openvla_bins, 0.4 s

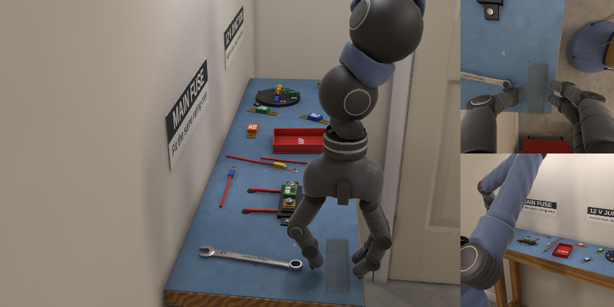R 164 158 847, 3 90 43, 99 4 -16, 42, tips 0 -33 177, 15 31 178, -15 31 178. Camera 550, -3 -90 -44

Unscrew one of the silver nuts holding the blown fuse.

128 115 122 128 128 128 70 128 128 128 128 128 128 128 128 128
